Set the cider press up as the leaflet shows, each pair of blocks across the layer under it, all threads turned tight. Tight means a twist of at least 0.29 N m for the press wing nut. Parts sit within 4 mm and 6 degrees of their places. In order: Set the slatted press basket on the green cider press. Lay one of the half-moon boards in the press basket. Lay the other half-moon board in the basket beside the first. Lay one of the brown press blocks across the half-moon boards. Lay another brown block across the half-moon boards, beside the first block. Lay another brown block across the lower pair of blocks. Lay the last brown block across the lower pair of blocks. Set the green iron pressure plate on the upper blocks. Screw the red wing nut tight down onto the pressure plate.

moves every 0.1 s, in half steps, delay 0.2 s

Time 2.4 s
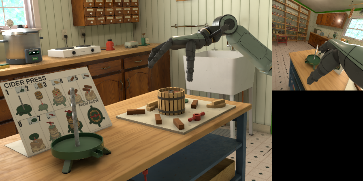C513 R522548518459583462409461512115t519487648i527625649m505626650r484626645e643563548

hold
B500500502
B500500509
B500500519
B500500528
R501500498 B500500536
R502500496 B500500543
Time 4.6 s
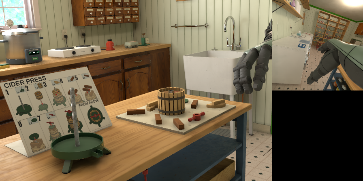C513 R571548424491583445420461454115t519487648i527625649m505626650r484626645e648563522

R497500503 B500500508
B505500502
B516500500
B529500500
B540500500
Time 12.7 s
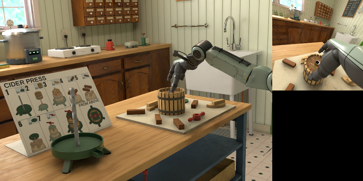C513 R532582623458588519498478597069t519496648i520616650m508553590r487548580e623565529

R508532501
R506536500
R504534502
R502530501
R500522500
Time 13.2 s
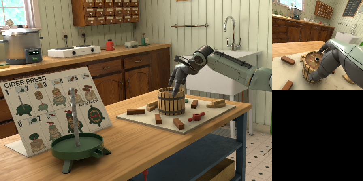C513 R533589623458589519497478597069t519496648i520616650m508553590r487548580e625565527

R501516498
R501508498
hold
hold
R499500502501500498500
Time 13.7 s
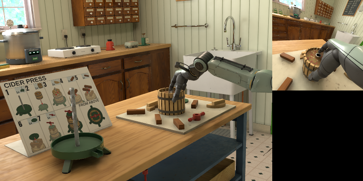C513 R534594623458589519498478597069t519496648i520616650m508553590r487548580e626565526

hold
R500500500
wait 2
R500502500t501505500i500498499
R500504500t501508500i500494499
Rt500511500i500491500
Rt500511500i500490500
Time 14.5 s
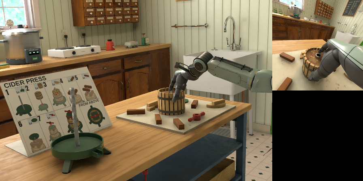C513 R534594623458589519497477597068t519497648i520615650m508553590r487548580e626565527

Rt500511500i500490500
Rt500511500i500489500
Rt500506500i500494500
Rt501517500i501483500m500500497r500500497
Rt501528497i502473498m500499496r500500496
Rt502531496i503470497
Rt502532496i503468497m500500496r500500497
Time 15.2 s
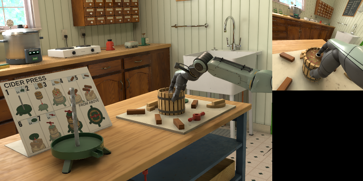C513 R534595623458589520497477597051t520509649i520605650m508553589r487549579e626565527

Rm500500496r500500497
Rm500500496r500500497
Ri502468496m500500496r500501497
Rm500500496r500501497
hold
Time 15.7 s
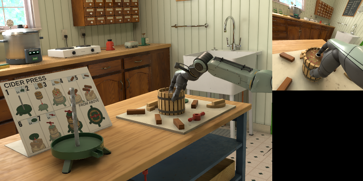C513 R534595623458589520497477597049t520510649i520603650m508552582r487549573e626565527

Rm500500497r500501497
hold
Rm500501498r500501498
R500500500
R500498500m500502499r500501499
hold
R500496500
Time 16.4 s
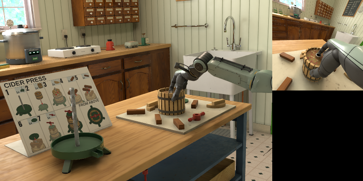C513 R534595623458589520497477597050t520510649i519603650m508554576r487551568e626565527

R500492500
R499490502
R501488503t501533495
R502486501
R502484501
R500482500
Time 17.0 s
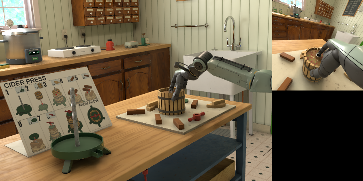C513 R533594623459589519497478598050t519510649i518603650m508554576r487551568e626565527

R501482498
R501484498
R503480499504500502500
hold
hold
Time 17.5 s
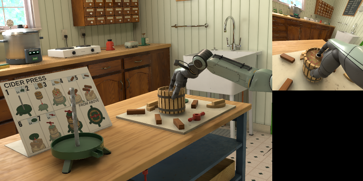C513 R533592624458589519497478598050t518509649i518603650m508554576r487551568e625565527

hold
R503492499
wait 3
R503492497
R503490497
hold
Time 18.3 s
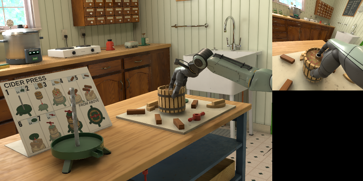C513 R533591624458589519498478598050t518509649i518603650m508554576r487551568e625565527

hold
hold
R503486499
R503480499
R503474499
R503470497
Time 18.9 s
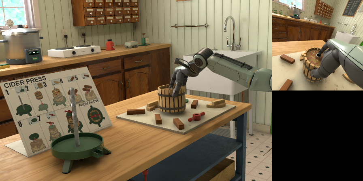C513 R534590624458589519498478598050t518509649i518603650m508554576r487551568e625565527

R502462496
R501458498504498500500
R499452497504496500500
R500450496502494501500
R499448493502494501500
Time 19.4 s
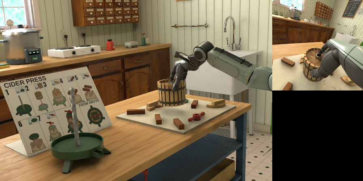C513 R533582623458589519497477597050t518509649i518602650m508554576r487551568e624565528

R496448490502494501500
R493448486502494501500
R490448483502494501500
R487448479502492501500
R484450476502492501500
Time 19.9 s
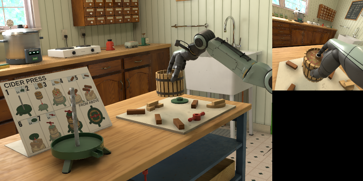C513 R532570621457589517491478597050t518509649i518602650m508554576r487551568e622565530

R480452470502492501500
R475450466503492499500
R468452456502490501500
R464458450502488501500
R462462447502488501500
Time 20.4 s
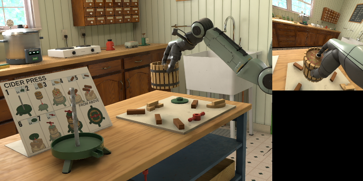C513 R525558613456589514484477596050t518509649i518602650m508554576r487551568e617564533

R459466444502488501500
R459472442502488501500
R458472441502488501500
R458474441501486503500
R458474441501486503500
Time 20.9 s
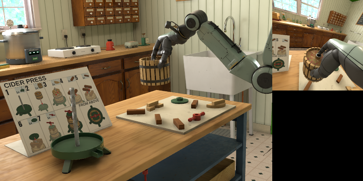C513 R513551598455589509473477594050t518509649i518602650m508554576r487551568e610563534

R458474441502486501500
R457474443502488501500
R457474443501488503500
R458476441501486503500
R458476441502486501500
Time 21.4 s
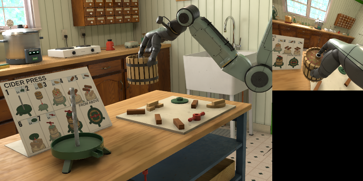C513 R500545582454589504463477590050t518509649i518602650m508554576r487551568e603561533

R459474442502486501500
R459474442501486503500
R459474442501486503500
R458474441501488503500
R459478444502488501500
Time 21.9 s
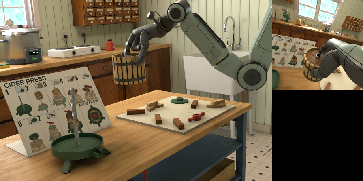C513 R487541565454589498451477584050t518509649i518602650m508554576r487551568e594558531

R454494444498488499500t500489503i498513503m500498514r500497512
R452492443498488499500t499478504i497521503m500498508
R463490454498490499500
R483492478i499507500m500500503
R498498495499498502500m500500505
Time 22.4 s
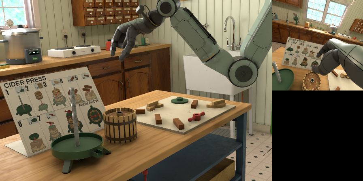C513 R474536549454588492442477578029t520524649i520590650m508552585r487548578e584554527

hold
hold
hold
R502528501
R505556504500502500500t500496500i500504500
